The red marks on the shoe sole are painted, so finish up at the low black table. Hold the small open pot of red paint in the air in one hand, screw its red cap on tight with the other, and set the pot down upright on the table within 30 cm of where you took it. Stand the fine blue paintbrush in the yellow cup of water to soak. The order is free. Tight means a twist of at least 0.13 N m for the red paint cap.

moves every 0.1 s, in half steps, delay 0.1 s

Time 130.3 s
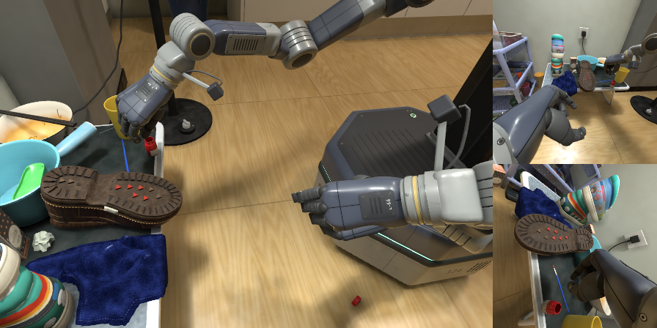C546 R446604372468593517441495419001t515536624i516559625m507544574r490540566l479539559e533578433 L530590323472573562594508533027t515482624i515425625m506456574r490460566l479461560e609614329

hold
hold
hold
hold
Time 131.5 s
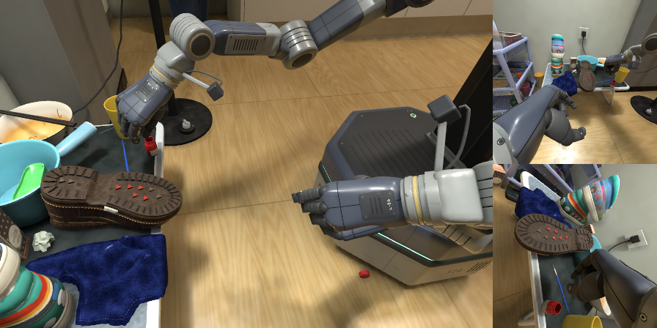C546 R446605372468593517441495419002t515534625i516559625m507544574r490540566l479539559e533578433 L530590323472573562594508533027t515482624i515425625m506456574r490460566l479461560e609614329

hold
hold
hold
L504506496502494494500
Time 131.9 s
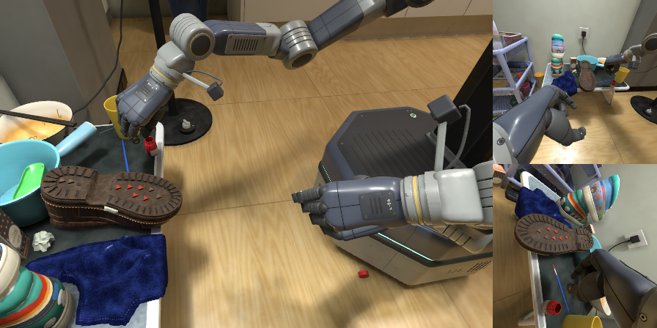C546 R446605372468593517441495419002t515534625i516559625m507544574r490540566l479539559e533578433 L530590323472573562594508533027t515482624i515425625m506456574r490460566l479461560e609614329

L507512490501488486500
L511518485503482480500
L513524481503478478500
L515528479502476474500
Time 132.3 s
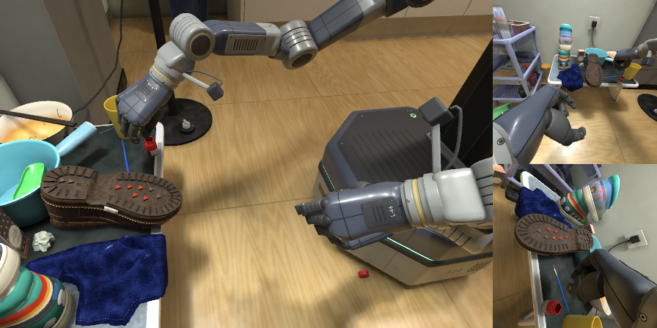C546 R446605372468593517441495419002t515534625i516559625m507544574r490540566l479539559e533578433 L533594319474576560589494545027t515482624i515425625m506456574r490460566l479461560e609614328

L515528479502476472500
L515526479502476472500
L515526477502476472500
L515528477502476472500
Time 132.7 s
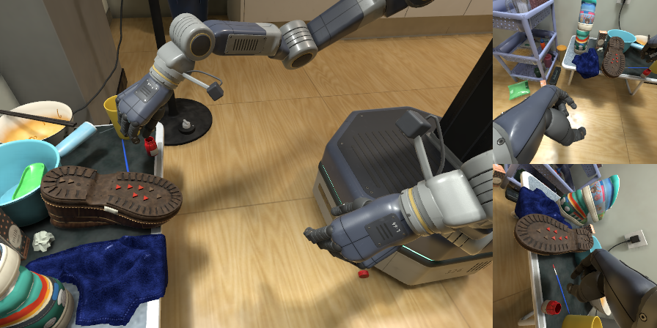C546 R446605372468593517441495419002t515534625i516559625m507544574r490540566l479539559e533578433 L536600314480579557576476560027t515482624i515425625m506456574r490460566l479461560e608614327

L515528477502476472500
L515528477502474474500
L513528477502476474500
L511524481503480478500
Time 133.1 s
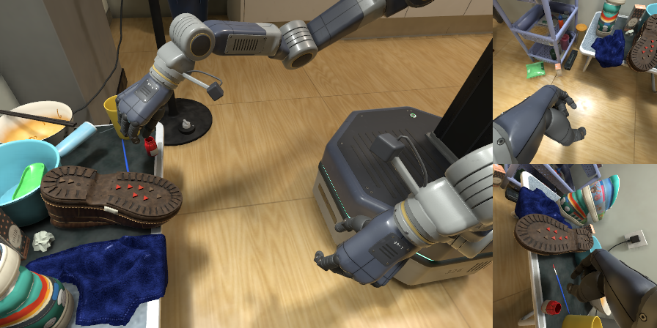C546 R446605372468593517441495419002t515534625i516559625m507544574r490540566l479539559e533578433 L539607309486582556557460572027t515482624i515425625m506456574r490460566l479461560e606613325

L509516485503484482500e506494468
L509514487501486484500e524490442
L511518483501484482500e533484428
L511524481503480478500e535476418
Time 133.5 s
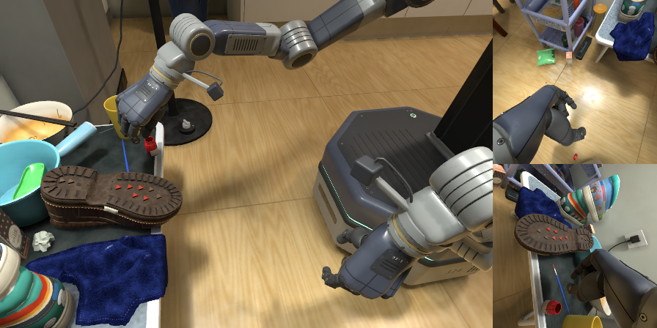C546 R446605372468593517441495419002t515534625i516559625m507544574r490540566l479539559e533578433 L541611306490582556542452577027t515482624i515425625m506456574r490460566l479461560e610611315

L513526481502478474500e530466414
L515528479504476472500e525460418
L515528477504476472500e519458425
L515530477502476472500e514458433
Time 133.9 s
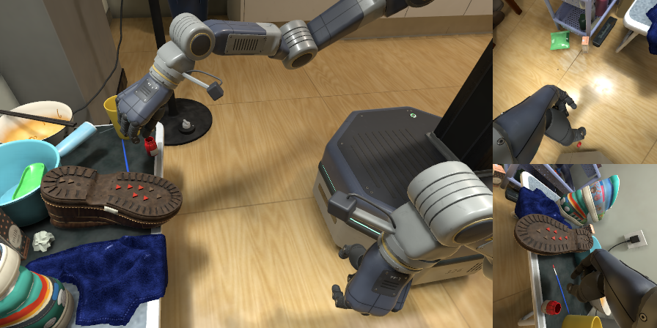C546 R446604372468593517441495419002t515534625i516559625m507544574r490540566l479539559e533578433 L544618301497582557516444581027t515482624i515425625m506456574r490460566l479461560e615603297

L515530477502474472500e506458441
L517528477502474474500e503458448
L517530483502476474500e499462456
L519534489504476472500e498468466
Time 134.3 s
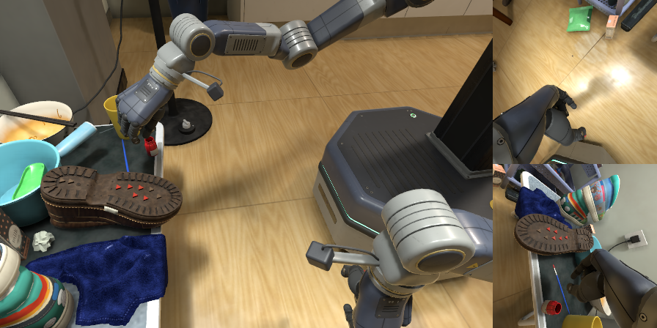C546 R446605372468593517441495419002t515534625i516559625m507544574r490540566l479539559e533578433 L548625296503581559489442581027t515482624i515425625m506456574r490460566l479461560e617595286

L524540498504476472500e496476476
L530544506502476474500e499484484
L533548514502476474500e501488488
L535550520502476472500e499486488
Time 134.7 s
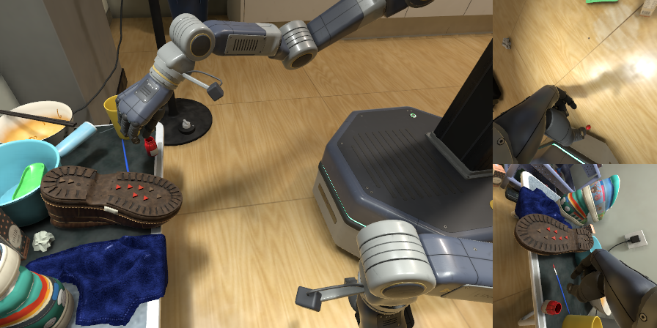C546 R446605372468593517441495419002t515534625i516559625m507544574r490540566l479539559e533578433 L554634298508578562462445574027t515482624i515425625m506456574r490460566l479461560e617591282

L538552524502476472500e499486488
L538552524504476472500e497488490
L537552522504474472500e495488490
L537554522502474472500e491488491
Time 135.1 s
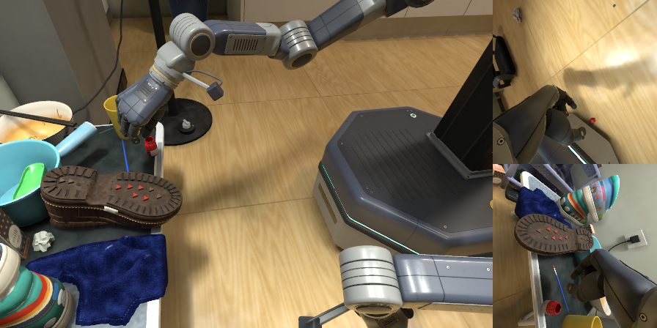C546 R446604372468593517441495419002t515534625i516559625m507544574r490540566l479539559e533578433 L563646303513574566438454563027t515482624i515425625m506456574r490460566l479461560e616588280

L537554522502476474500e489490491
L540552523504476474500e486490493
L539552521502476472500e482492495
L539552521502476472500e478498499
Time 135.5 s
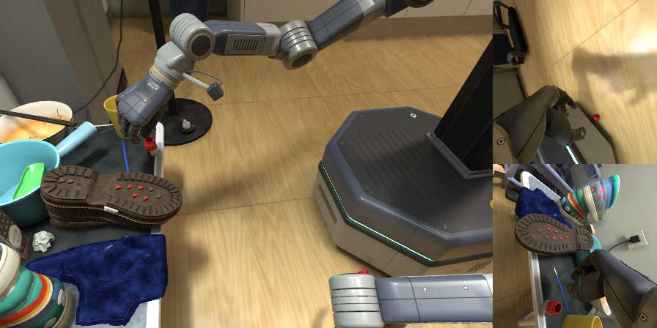C546 R446604372468593517441495419002t515534625i516559625m507544574r490540566l479539559e533578433 L571658308515570570419468549027t515482624i515425625m506456574r490460566l479461560e614586278

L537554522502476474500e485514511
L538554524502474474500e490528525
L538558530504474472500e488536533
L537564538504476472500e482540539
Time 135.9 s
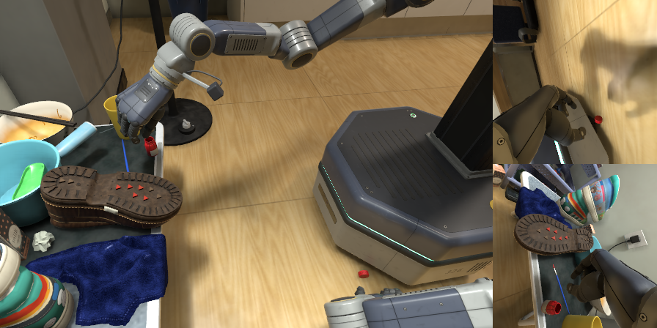C546 R446604372468593517441495419002t515534625i516559625m507544574r490540566l479539559e533578433 L580670313515565575406485531027t515482624i515425625m506456574r490460566l479461560e611591283

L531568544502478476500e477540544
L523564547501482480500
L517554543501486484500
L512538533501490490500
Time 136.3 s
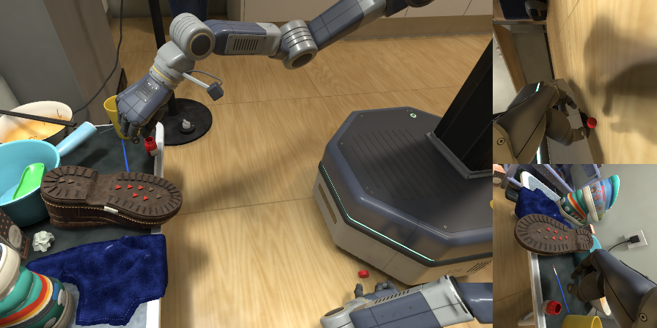C546 R446605372468593517441495419002t515534625i516559625m507544574r490540566l479539559e533578433 L585684323514561578402501517027t515482624i515425625m506456574r490460566l479461560e605599292

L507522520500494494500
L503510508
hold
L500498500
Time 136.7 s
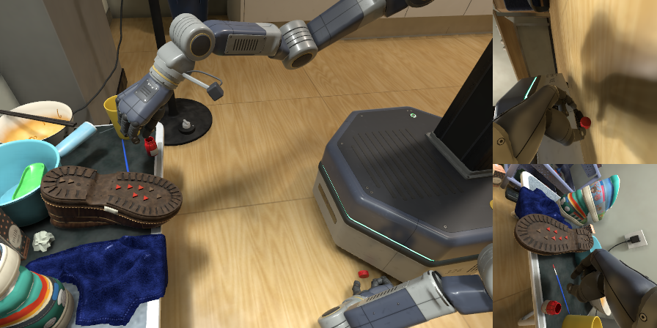C546 R446605372468593517441495419002t515534625i516559625m507544574r490540566l479539559e533578433 L586687326514560579401504515027t515482624i515425625m506456574r490460566l479461560e604600295

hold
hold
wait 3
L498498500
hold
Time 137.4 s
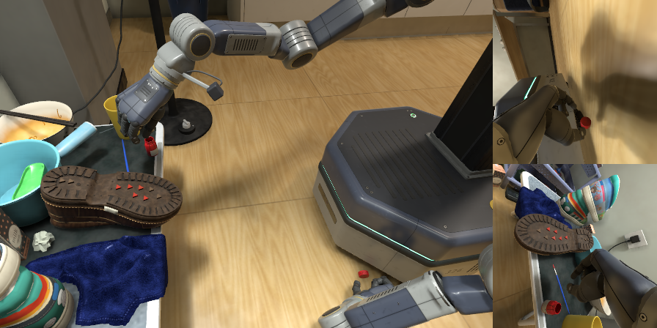C546 R446605372468593517441495419002t515534625i516559625m507544574r490540566l479539559e533578433 L586687326514560578401504515027t515482624i515425625m506456574r490460566l479461560e604600295

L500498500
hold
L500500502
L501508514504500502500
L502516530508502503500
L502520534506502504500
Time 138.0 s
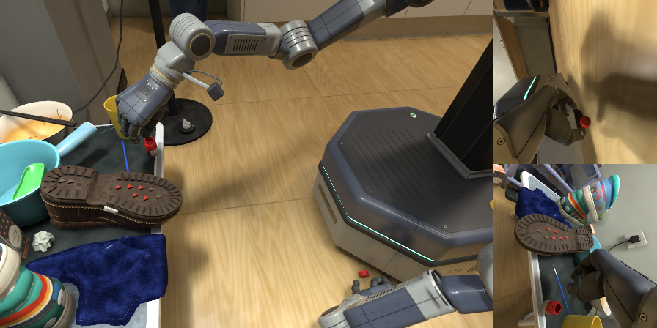C546 R446605372468593517441495419002t515534625i516559625m507544574r490540566l479539559e533578433 L586688328514559580401502515027t515482624i515425625m506456574r490460566l479461560e603601297

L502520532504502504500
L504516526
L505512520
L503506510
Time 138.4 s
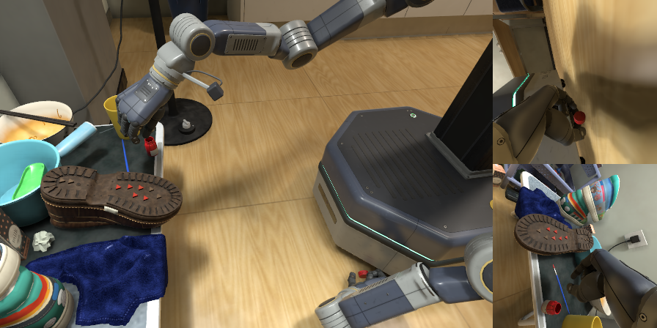C546 R446605372468593517441495419002t515534625i516559625m507544574r490540566l479539559e533578433 L587692334514557581401500516027t515482624i515425625m506456574r490460566l479461560e601603301

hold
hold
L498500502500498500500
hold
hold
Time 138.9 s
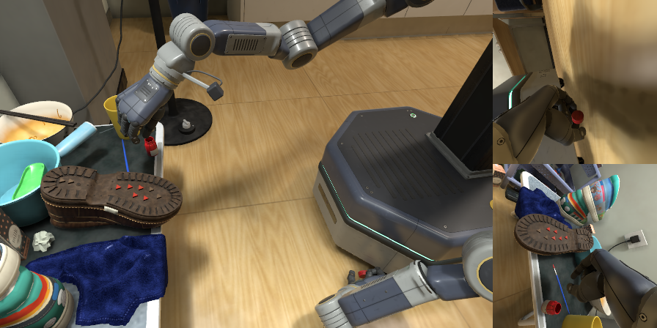C546 R446605372468593517441495419002t515534625i516559625m507544574r490540566l479539559e533578433 L586693335513557581401500516027t515482624i515425625m506456574r490460566l479461560e601604301

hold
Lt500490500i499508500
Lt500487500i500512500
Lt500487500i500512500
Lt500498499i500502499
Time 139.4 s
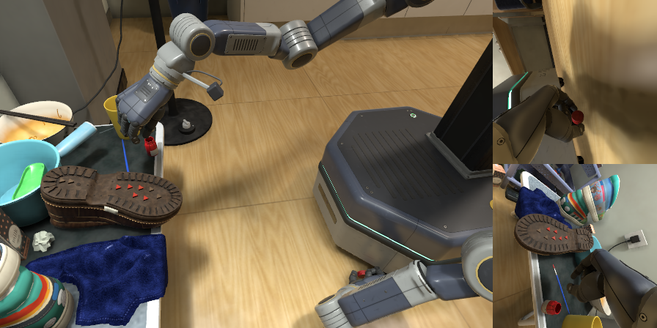C546 R446605372468593517441495419002t515534625i516559625m507544574r490540566l479539559e533578433 L586693335513557581401500516012t515472625i515433626m506456574r490460566l479461560e601604301

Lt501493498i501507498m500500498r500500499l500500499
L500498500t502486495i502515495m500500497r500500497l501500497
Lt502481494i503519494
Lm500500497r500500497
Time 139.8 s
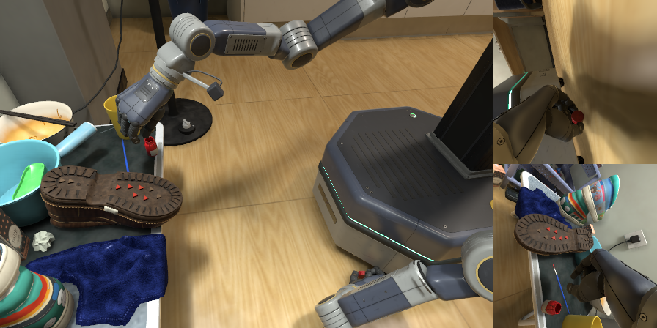C546 R446605372468593517441495419002t515534625i516559625m507544574r490540566l479539559e533578433 L586693335513557581401500516010t515471624i515435625m506456572r490460564l479461557e601604301

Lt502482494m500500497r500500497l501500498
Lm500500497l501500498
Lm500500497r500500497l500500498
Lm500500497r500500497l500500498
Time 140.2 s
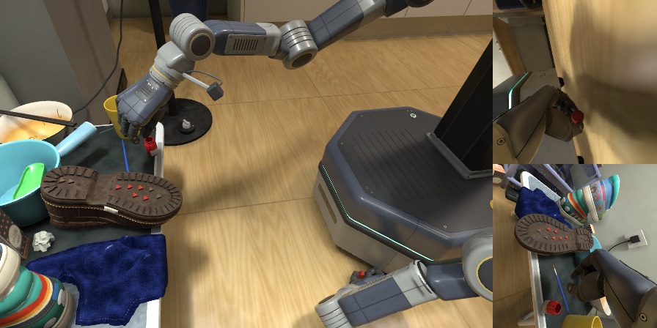C546 R446605372468593517441495419002t515534625i516559625m507544574r490540566l479539559e533578433 L586693335513557581401500516010t515470624i516435625m506456568r490460561l479461555e601604301

hold
Rt500495501i500507502m499500504 Lm500500497r500499497l500499498
Rt499481503i500517503m499501520
Rt500469502i502531502m498522542 Lm500500497
